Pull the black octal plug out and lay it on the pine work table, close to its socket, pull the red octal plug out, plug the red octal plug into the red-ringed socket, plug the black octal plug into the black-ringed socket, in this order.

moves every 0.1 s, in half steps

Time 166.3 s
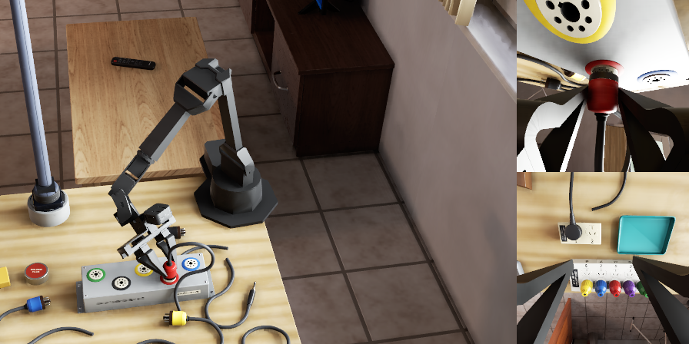C540 R302813507500600501596500529066 L467841570558564450565501576030

L500538509
L507540516508494502500
L517544523507490504500
L518544524
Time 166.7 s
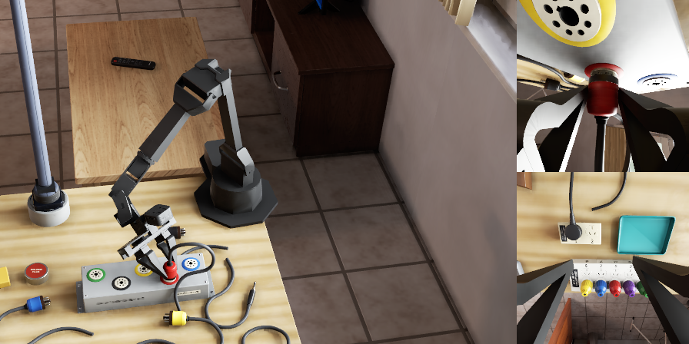C540 R302813507500600501596500529066 L467842570558565450564502577031

L518540522
L508534514511496497500
L501528507513500494500
L497528505513502494500
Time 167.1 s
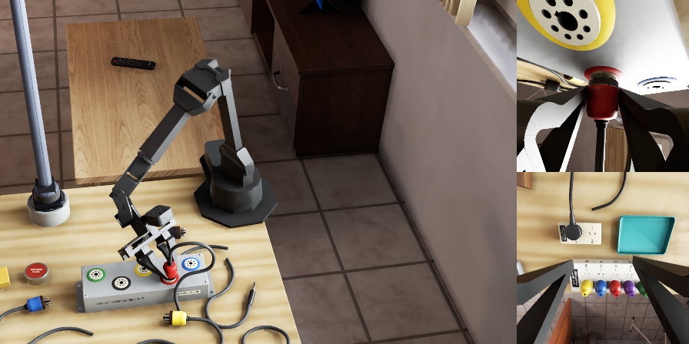C540 R302813507500600501596500529066 L467843570557565450565502576030

L499530506512500495500
L508534514509494500500
L518536522505490503500
L519538523505488503500
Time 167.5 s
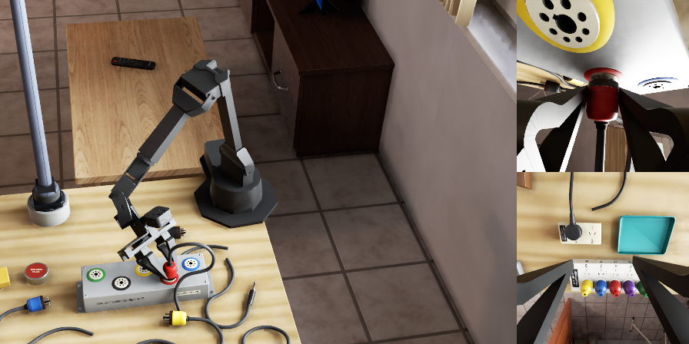C540 R302813507500600501596500529066 L467843570558565450565501576031

hold
L514532520510494499500
L510530515511496497500
L508528514
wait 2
L505514507505498498500
L503498499498500499510
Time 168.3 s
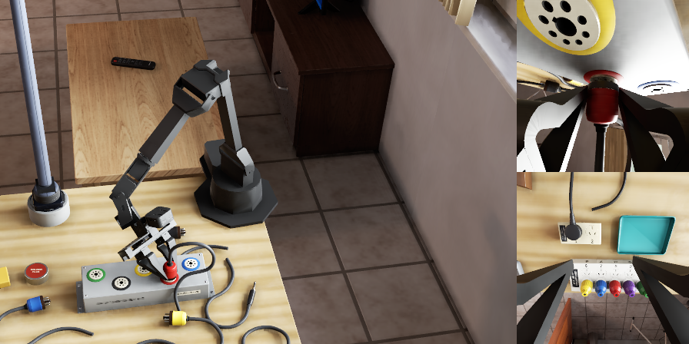C540 R302813507500600501596500529066 L467844570557565449564503577030

L501484498497500501509
L498466495495500504500
L498444495503498511500
L496424495512498519500
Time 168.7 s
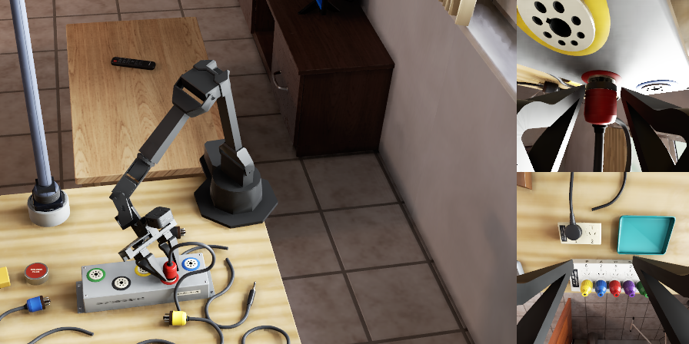C540 R302813507500600501596500529066 L468843571558565451564501576039

L496410495516498528500
L496412495516498532496
L498428496509498528500
L498448495503498520484
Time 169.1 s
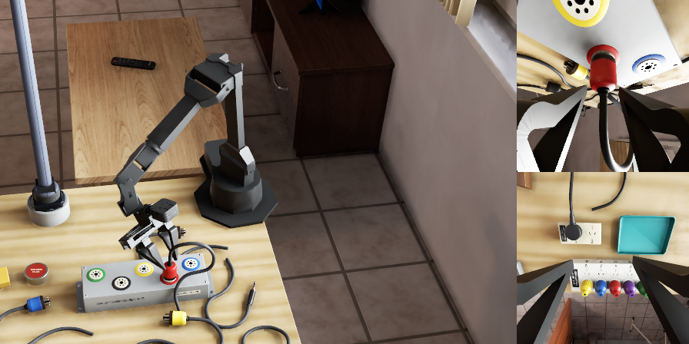C540 R302813507500600501596500529066 L468835571550577460564499577035

L500476496499498511500
L500496496498498503500
L499498497
L499498497
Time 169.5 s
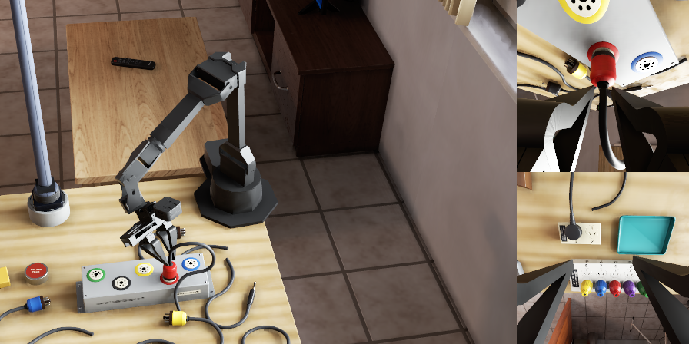C540 R302813507500600501596500529066 L468834571548579461564500577019

L499498497499500502500
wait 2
L502510501503500499500
L500522504503500499495
L495534509507500499500
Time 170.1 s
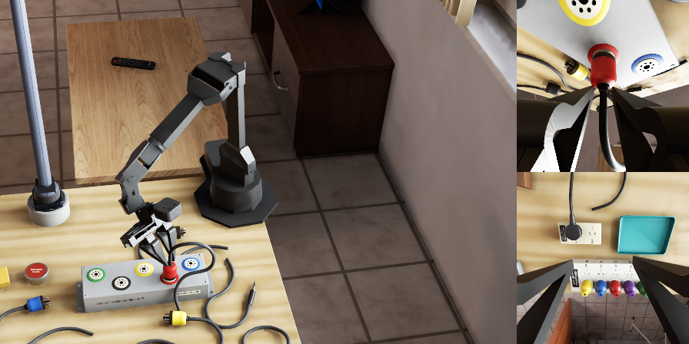C540 R302813507500600501596500529066 L467834571548579461563500577017

L491544511509500500500
L490546513511500501500
L494546515512500500500
L503550523515494497500
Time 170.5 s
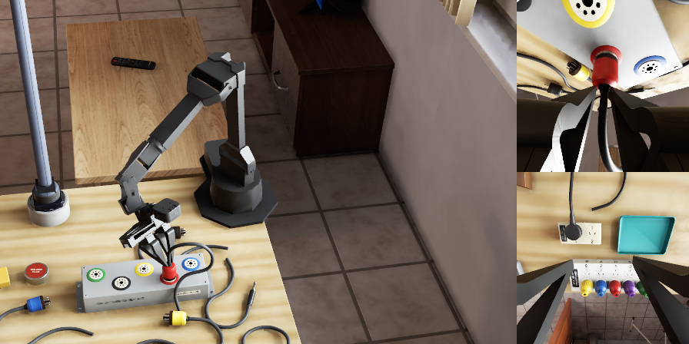C540 R302813507500600501596500529066 L467835571547579460564501577015

L513550530518490496500
L515550529
L515546527
L505544519514496496500
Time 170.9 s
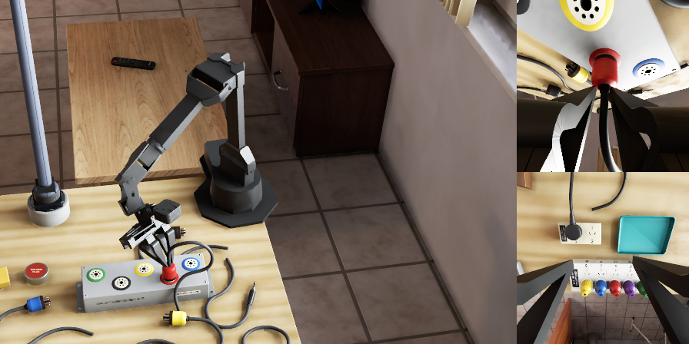C540 R302813507500600501596500529066 L467836571547580462563500578015

L495542513510500499500
L493540512510502499500
L495542513510500499500
L504544521514496496500
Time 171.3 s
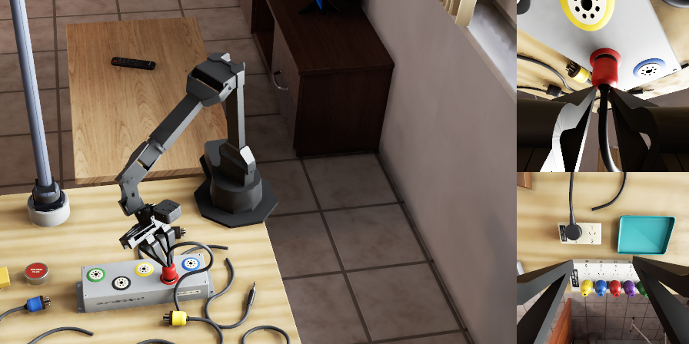C540 R302813507500600501596500529066 L467836571547580461563501577015

L512548528516492495500
L514550528
hold
L509548524516494495500
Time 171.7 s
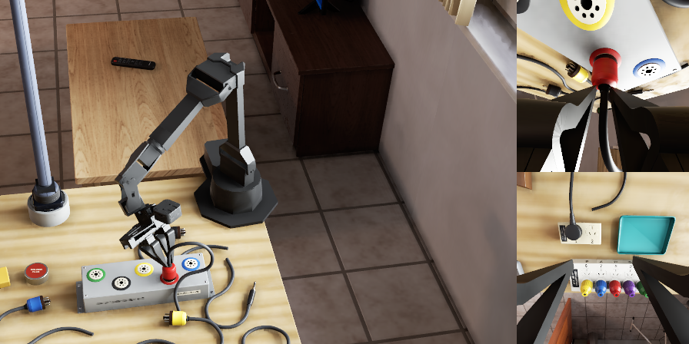C540 R302813507500600501596500529066 L467836571547580461563501578015

L504548521514496496500
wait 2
L501506507504498500500
L497472498495500504518
L490456501
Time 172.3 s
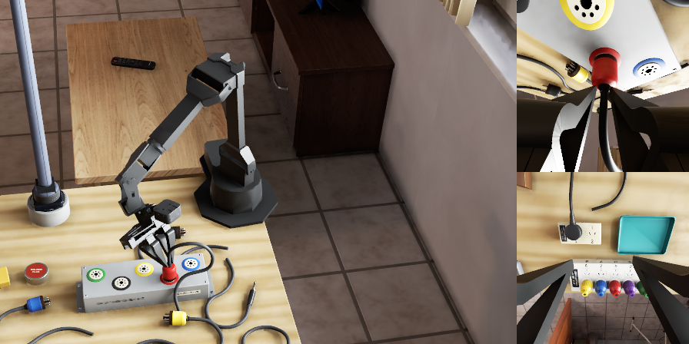C540 R302813507500600501596500529066 L467835571547580462563500578020

L483446506494500506532
L472432512
L469426519493504508518
L468436537499518513500
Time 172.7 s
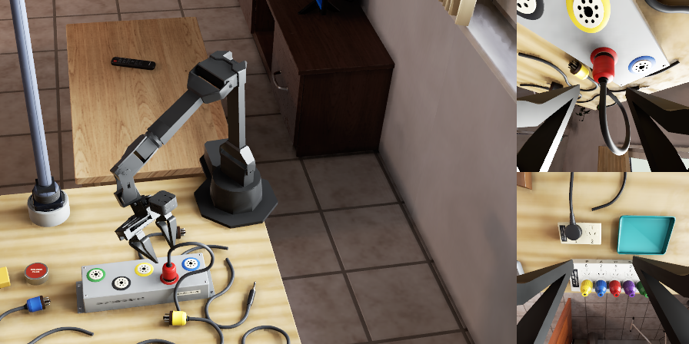C540 R302813507500600501596500529066 L464830573547580462564500577052

L468454553507536520500
L471472559519560527500
L476492558530580533500
L481500554539594536500
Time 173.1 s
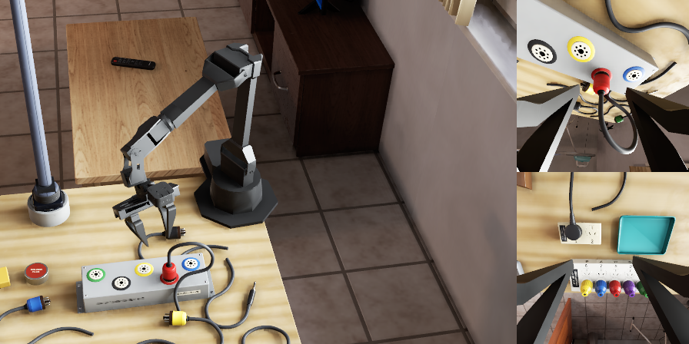C540 R302813507500600501596500529066 L460829582524590463586498551052

L486504549545596535500
L489508547550596529500
L490514545555594520500
L493514544559594513500
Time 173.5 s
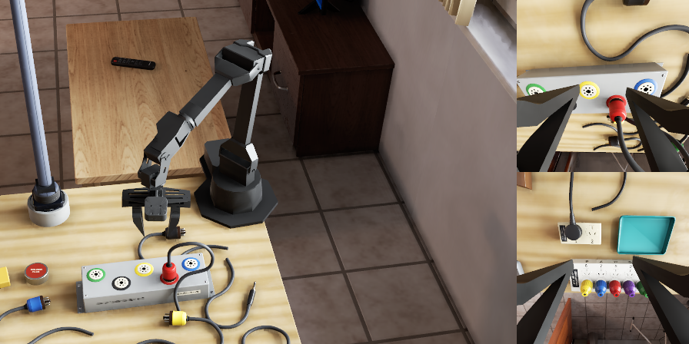C540 R302813507500600501596500529066 L458832589500598482600501504052

L495514545562592505500
L495514545564594497500
L498514545563594490500
L501512542562596480500
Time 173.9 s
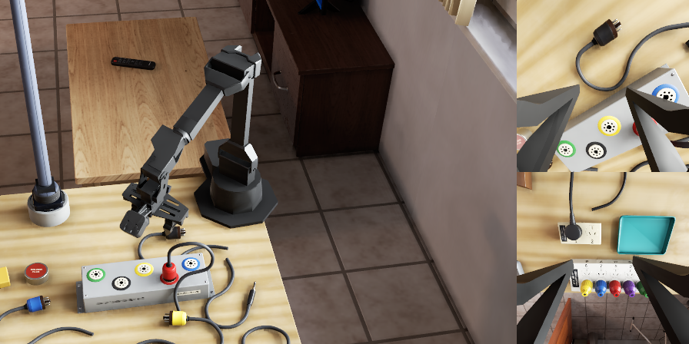C540 R302813507500600501596500529066 L459836598504598522585508448052

L505512540559596474500
L508512539555596464500
L511514538549596459500
L514518540544594451500
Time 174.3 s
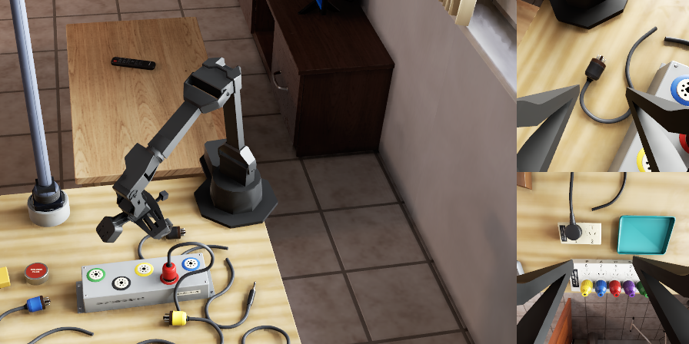C540 R302813507500600501596500529066 L461839605538584539550517415052

L517522544537586452500
L520530546525568459500
L521536544515546474500
L519536536
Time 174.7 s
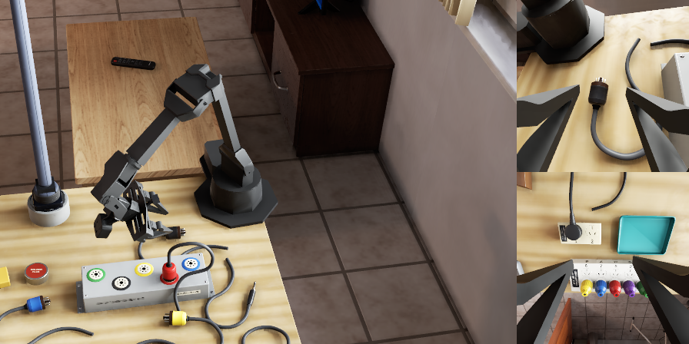C540 R302813507500600501596500529066 L464843612566568531522522405052

L512530523
hold
L504510505
hold
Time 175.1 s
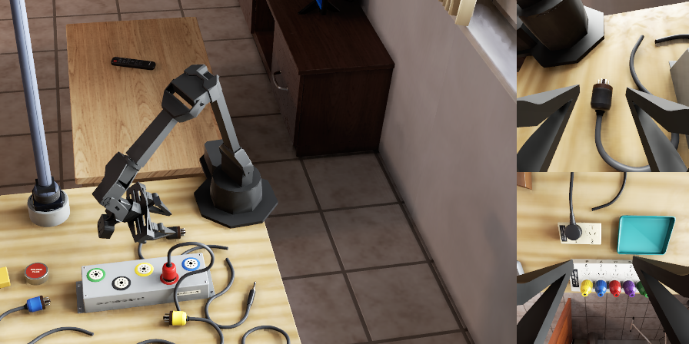C540 R302813507500600501596500529066 L465846614568567530520523405052

hold
L499524506501510498500
L499546511501516498493
L500558516
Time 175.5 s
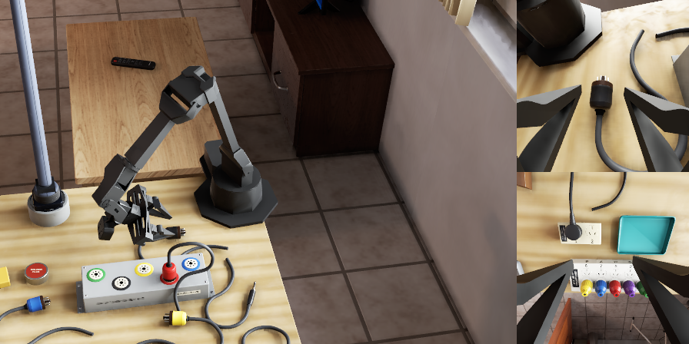C540 R302813507500600501596500529066 L464850614569567527516523404045

L504556518501510498495
L506544515
L506534510
L505522507500500500500
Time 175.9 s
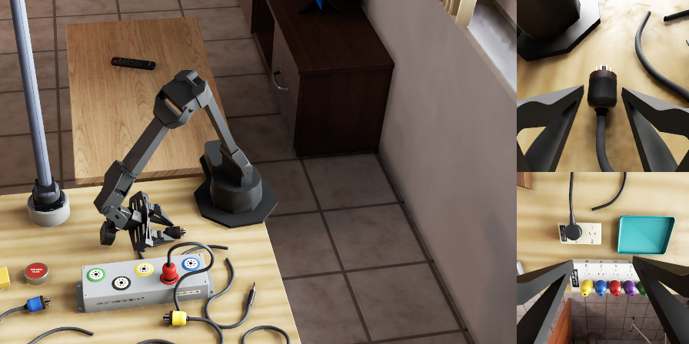C540 R302813507500600501596500529066 L465857616570566526513523404042

hold
L502506504
hold
L501504503500500500460
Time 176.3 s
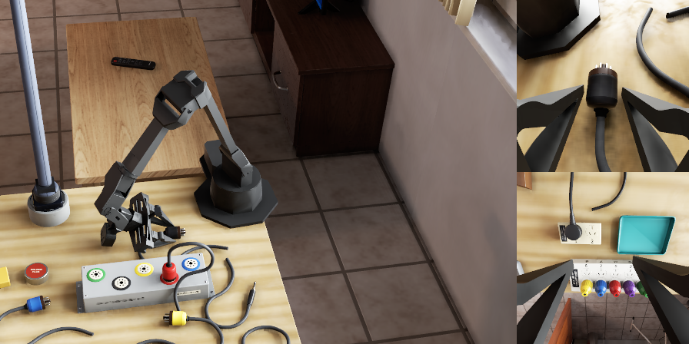C540 R302813507500600501596500529066 L465858616570566525513523404042

L501504503500500500460
L501502503500500500461
hold
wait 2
L499470502498498512500
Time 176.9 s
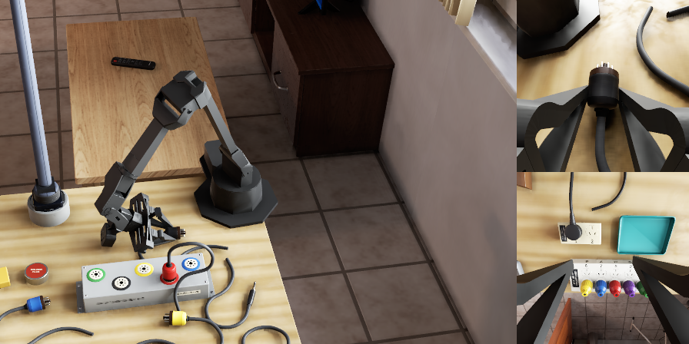C540 R302813507500600501596500529066 L465858616570567525513523404030

L498440499494494527500
L494416499488490549500
L488404493484484565500
L479396476482474561500
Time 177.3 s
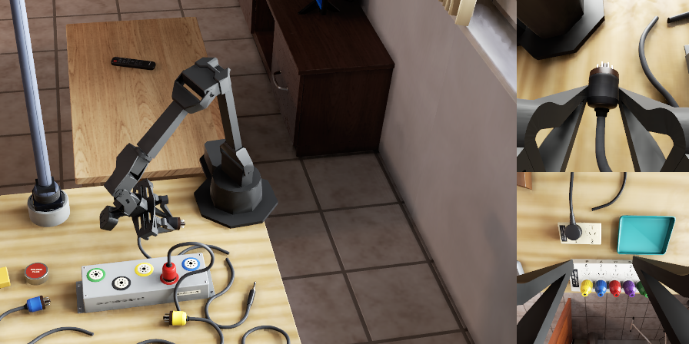C540 R302813507500600501596500529066 L464848616553581526514523404030

L470392455481462549500
L465404441479440541500
L460422436473420540500
L463442440468406540500
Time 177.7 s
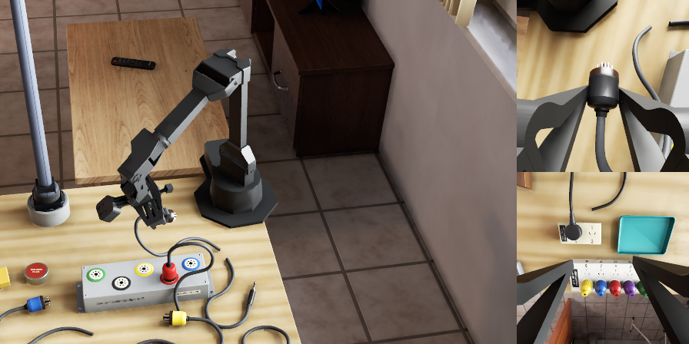C540 R302813507500600501596500529066 L460837609527591531540518410030

L467456445465398538500
L467460445460396535500
L469462446457396531500
L472464445453396526500
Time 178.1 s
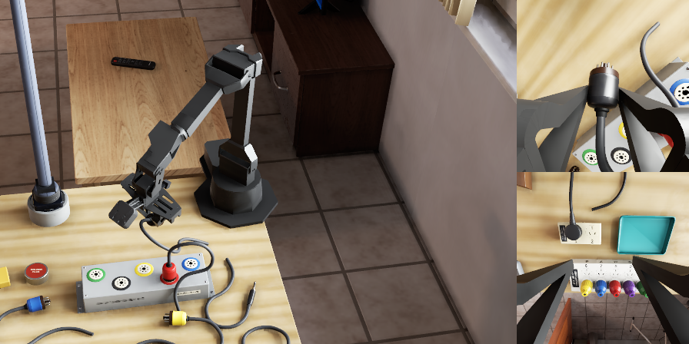C540 R302813507500600501596500529066 L455834601498598518581512443030

L474464444450396520500
L476464445448396514500
L478464446449398508500
L478470446452400500500
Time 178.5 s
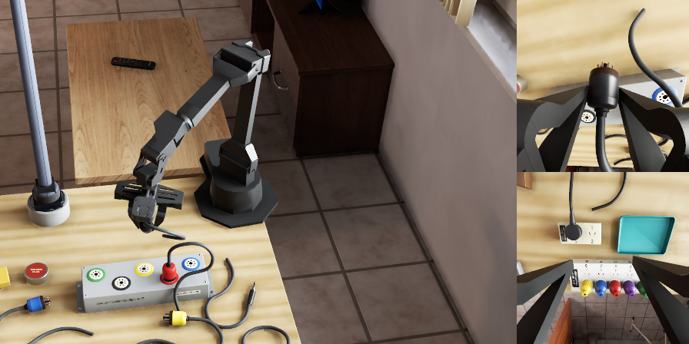C540 R302813507500600501596500529066 L452831592492599489600508497030

L479474444454400492500
L479476444457400487500
L475478442458400481500
L480480445463400477500
